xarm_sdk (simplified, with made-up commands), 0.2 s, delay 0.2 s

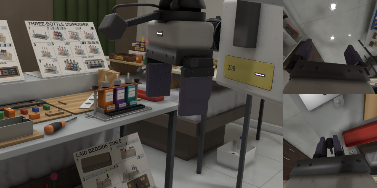R 72 -604 75, 0 1 -100, 23 -97 -1, 21. L 506 347 294, 0 0 -100, 0 -100 0, 94. Base. Camera 719 740 400, -37 -90 -23, -93 38 4
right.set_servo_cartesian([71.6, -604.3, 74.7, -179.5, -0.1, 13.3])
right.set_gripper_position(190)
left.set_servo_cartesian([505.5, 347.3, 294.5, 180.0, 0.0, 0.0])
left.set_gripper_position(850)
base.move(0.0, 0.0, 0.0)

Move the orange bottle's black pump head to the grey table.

right.set_servo_cartesian([64.2, -606.5, 17.6, -179.8, 0.1, 14.8])
right.set_gripper_position(0)
left.set_servo_cartesian([506.1, 347.0, 294.2, 180.0, 0.0, 0.0])
